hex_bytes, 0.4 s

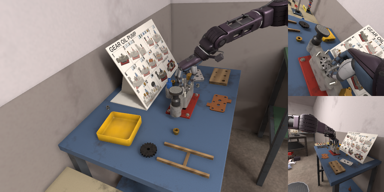R 128 418 673, -8 100 -2, -100 -9 -5, 18, tips 13 24 104, 20 55 105, 5 55 105, -9 34 53, -18 33 48. Base. Camera 518, -6 57 82, 100 10 0

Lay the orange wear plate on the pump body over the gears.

8197D361C80F80E75DC5380080080080080080080080080080080081D80580580E800800800
